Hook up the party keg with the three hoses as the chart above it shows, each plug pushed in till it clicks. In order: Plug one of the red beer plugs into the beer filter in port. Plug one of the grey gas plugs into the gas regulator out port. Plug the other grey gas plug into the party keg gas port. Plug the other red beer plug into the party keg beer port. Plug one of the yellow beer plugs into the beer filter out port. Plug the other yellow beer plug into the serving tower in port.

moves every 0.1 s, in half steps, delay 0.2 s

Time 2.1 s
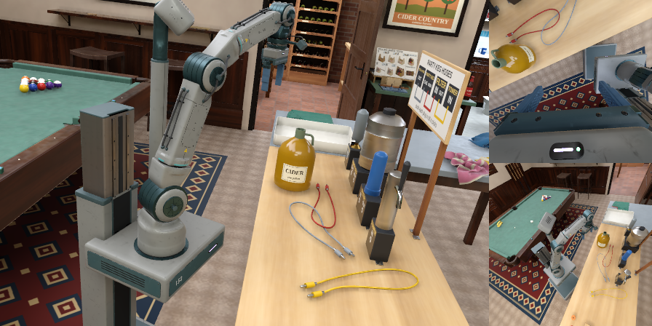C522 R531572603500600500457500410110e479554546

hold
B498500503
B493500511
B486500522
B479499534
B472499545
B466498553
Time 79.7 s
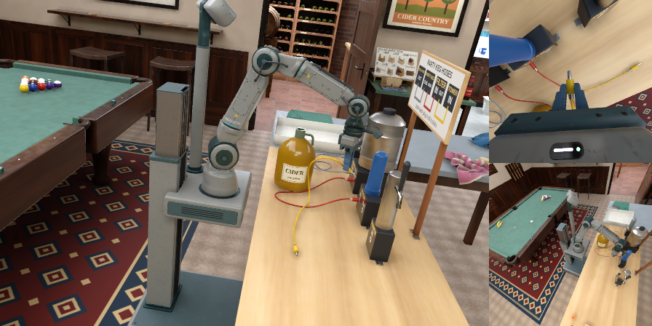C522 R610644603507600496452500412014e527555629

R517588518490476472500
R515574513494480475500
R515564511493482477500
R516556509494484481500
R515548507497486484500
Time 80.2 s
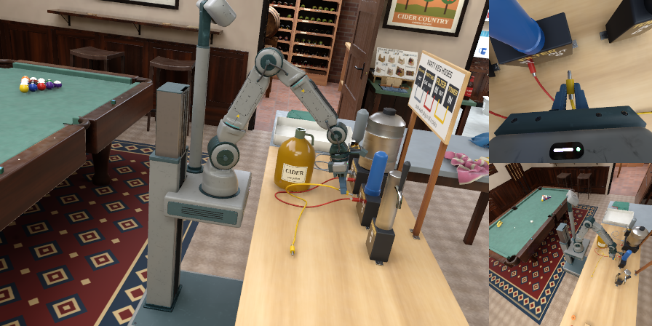C522 R614668608532594491473500404014e532556631

R515540505498488487500
R515534505499490489500
R513532504499490491500
R512526502500490494500
R506514502
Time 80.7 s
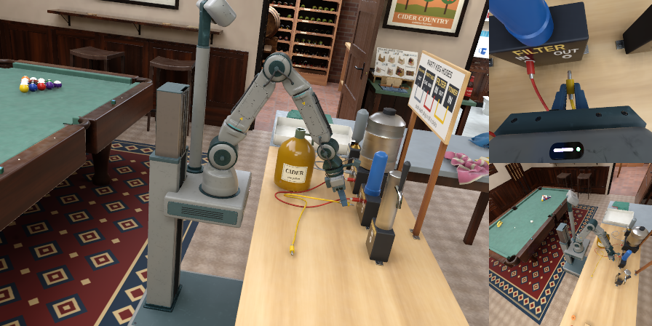C522 R618680610545589493485500401014e539560624

hold
hold
hold
hold
R511500497499500497500
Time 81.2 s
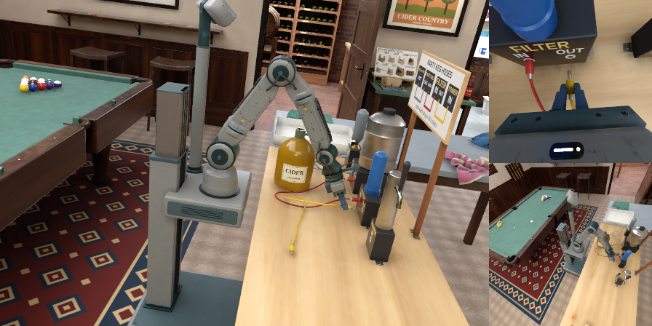C522 R619683610547588495488500401014e540561621

R523500495
R527500494
R525500494501500498500
R523500495
R520500496
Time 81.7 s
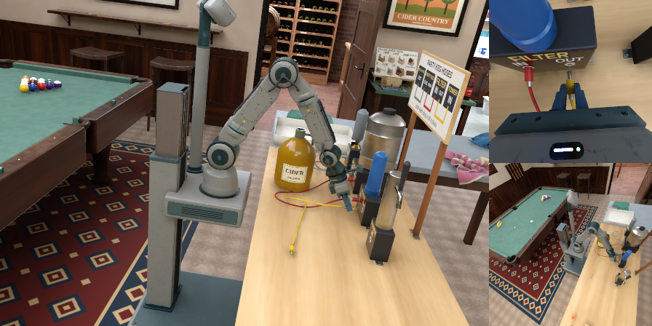C522 R625683609548587494489500401014e543562620

R521498499
R526498498
R535498497499500496500
R546496496498500493500
R554494495497500489500
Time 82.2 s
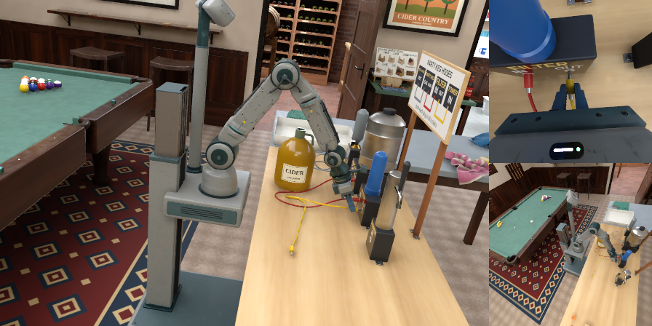C522 R626683609546589495488500401014e545563621

R563494493
R553498492
hold
R518496495
R510498495498502493500
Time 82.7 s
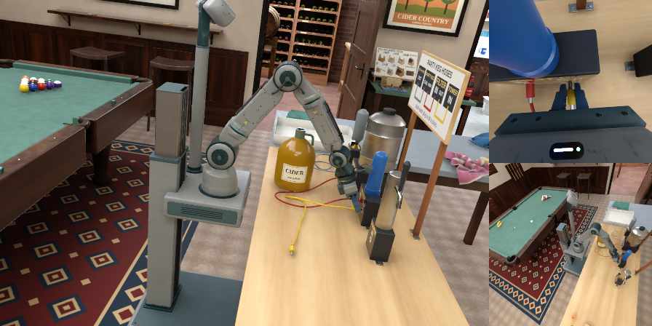C522 R631682609547588495489500401015e547565621

R501500496499502496500
R495502496499500497500
R493502496
hold
R499500502
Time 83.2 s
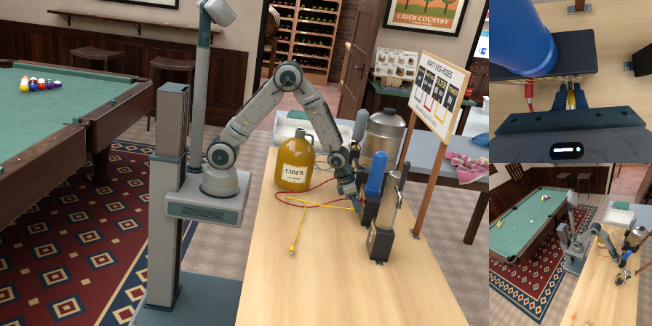C522 R631683608549587494489500401014e547564620

hold
R499500502
R493498502
R489498501
R498500499
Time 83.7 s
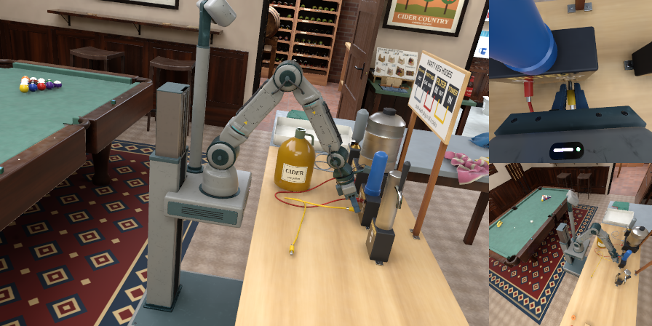C522 R630683608549587494489500401014e546564621

R511500499
R520498498501500498500
R524494497
R525494495499500496500
R531494495
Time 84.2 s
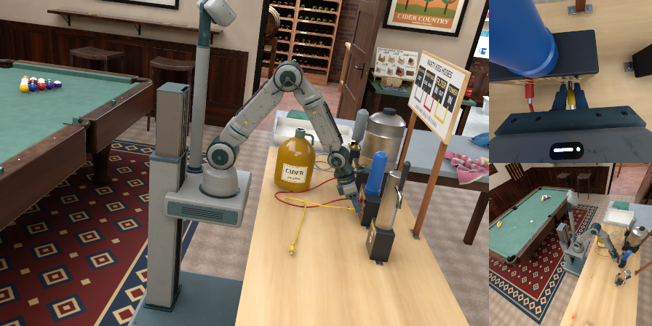C522 R631683608548587495489500401014e547565620

R533492496
R531494495
R522498497
R511500497498502493500
R503502499499502497500
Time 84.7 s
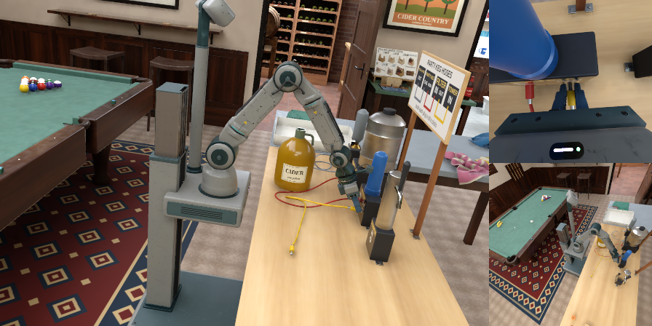C522 R632682608548588495489500401014e547565621

R496504501
R496504501500500500500
hold
hold
hold
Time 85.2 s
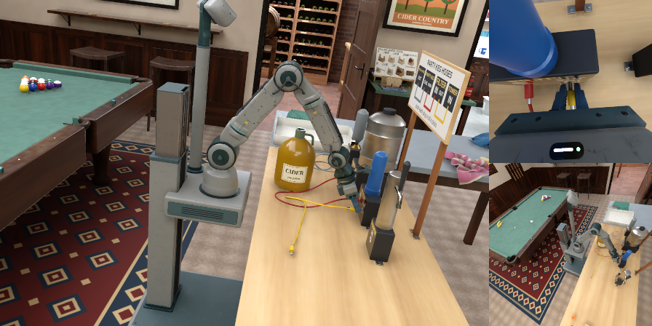C522 R631683608548587494488500401014e547564621

hold
R491500501
R487500502
R496498499501500498500
R513496498
R522496497501500498500
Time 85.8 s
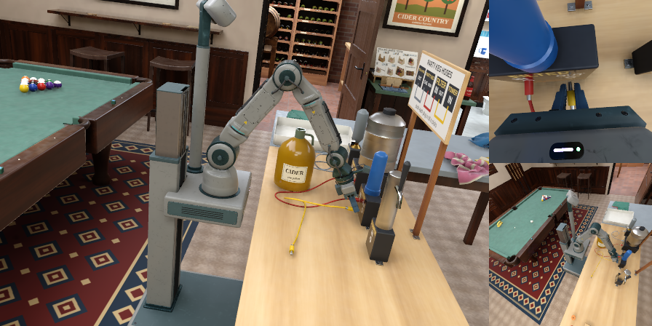C522 R630683609549587494488500401014e546564621

R524496497499500497500
R527494496499500496500
R533494496498500493500
R533494496
hold
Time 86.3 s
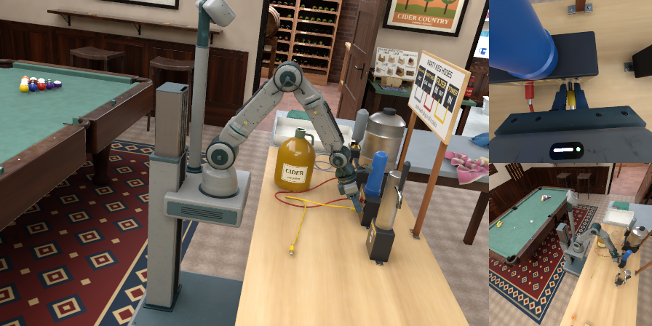C522 R632682608547588495489500401015e548565621

R522498497
R513500498500502494500
R503502499
R496504501501500498500
R494504500500500500500
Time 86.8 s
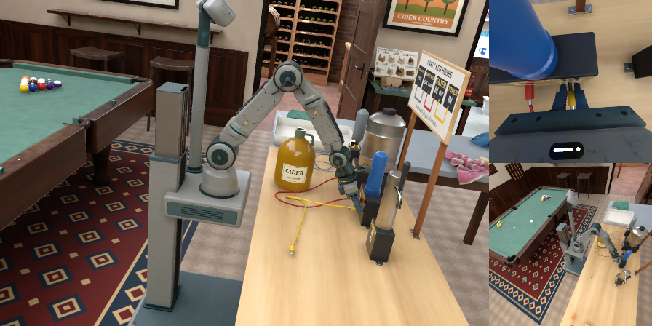C522 R632682608549587494488500401014e547564621

hold
hold
hold
R489500501
R478502503
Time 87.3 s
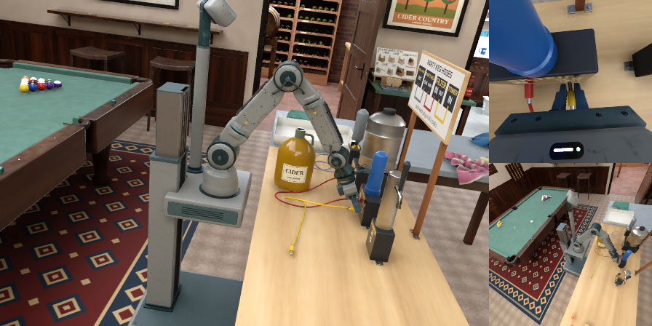C522 R631683608549587494488500401014e547564620

R472506501500496500500
R470514501500494500500
R470522496500490500500
R472526497501488498500
R478528497501490498500
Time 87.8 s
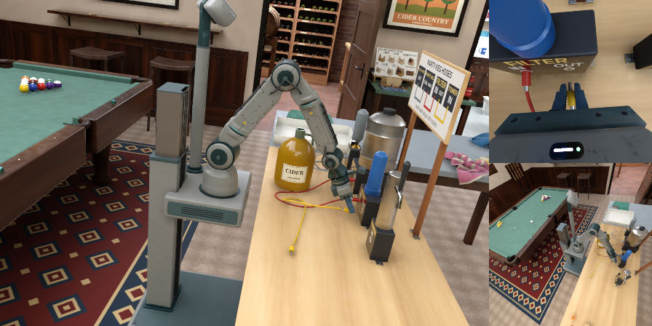C522 R624686609549587496493500400014e544563616

R484528499501492498500
R489524501
R494520498
R498512499
R500504500500500500515
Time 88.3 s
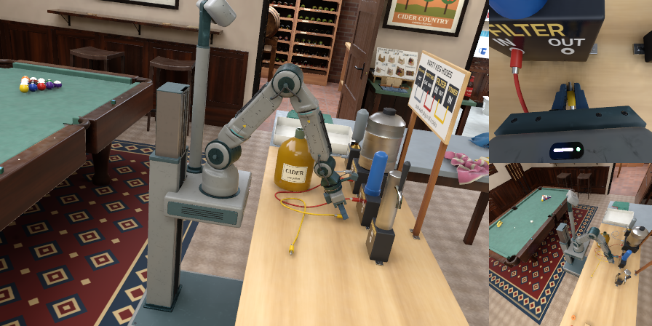C522 R620692608550587500499500400014e546566607

hold
hold
R500500500
R500498500
R496486499
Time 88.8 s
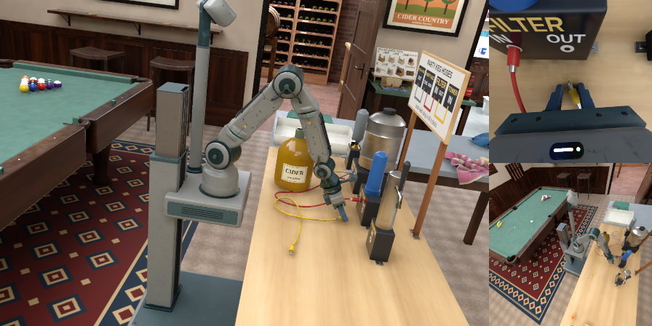C522 R620693608550587500499500400030e546566607

R492472499500498500500
R485460499500494500500
R481458500500490500500
R477466499500488500500
R479476500500488500500
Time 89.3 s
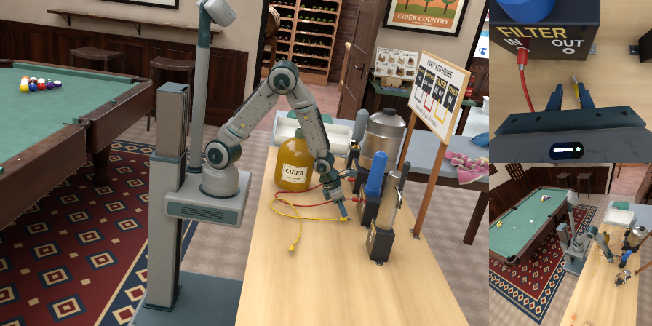C522 R617685608550586501503500400029e538562607

R488486498500492500500
hold
hold
hold
hold
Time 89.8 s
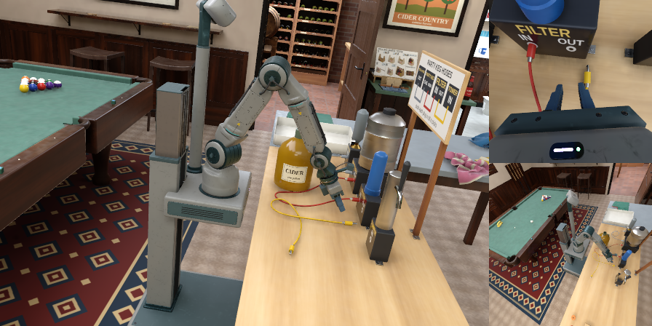C522 R614682608550587504509500400029e533560604

R508502490500504500500
R516504476500508500500
R522508465500512500500
R523510463500514500500
R521516467500512500500
R517524474500510500500
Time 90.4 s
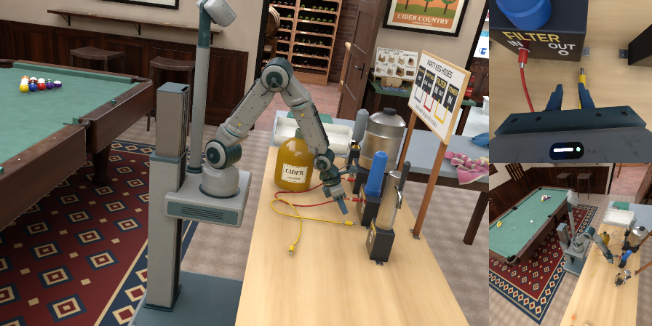C522 R618683602550587501502500400029e537562604

R509532484
R501536496
R500530500
R500522500
R500512500
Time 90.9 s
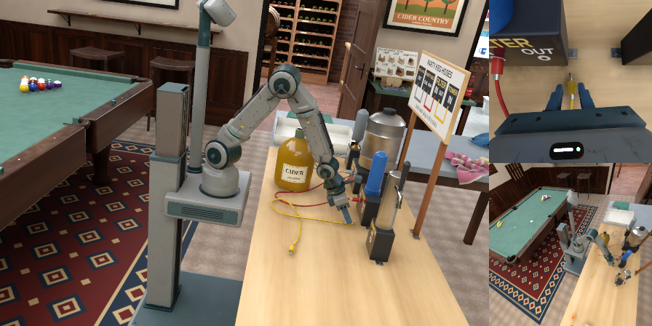C522 R621691598550587498496500400029e544567601

hold
R498500499500500500470
hold
hold
hold
hold
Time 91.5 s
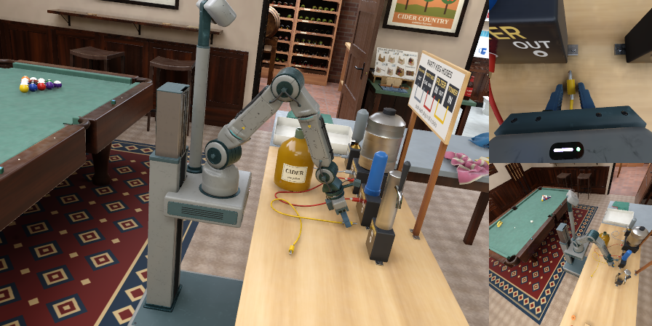C522 R621693598550586498496500400018e545568601

hold
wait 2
R497486503
R495470509
R493462516499502502500
R494464525499504502500
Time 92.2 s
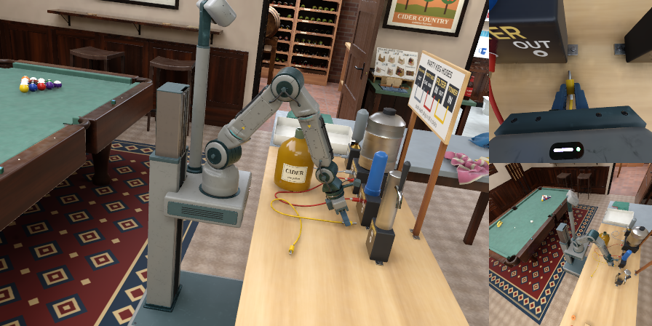C522 R620691598550586498496500400014e542566602

R498474533501508504500
R503482537500510506500
R510488535500510506500
R513490530501508504500
R516494516499506502500
